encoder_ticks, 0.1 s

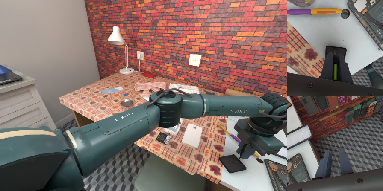R joints 69 75 -74 121 -138 70 70, 511 -366 92, 68 -20 -71, -29 -96 0, 18. L joints 87 -10 -86 48 -96 91 8, 526 -92 55, 0 0 -100, -77 -64 0, 11. Torso joints 252. Base. Head 35 30. Camera 103 52 454, 71 49 -51, 57 -82 0
2830,2900,1210,3423,475,2842,2844,18,3033,1931,1066,2598,961,3080,2143,11,252,0,0,2048,2446,2395

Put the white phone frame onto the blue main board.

2830,2901,1210,3423,475,2842,2844,18,3037,1932,1069,2599,964,3084,2142,0,252,0,0,2048,2446,2395
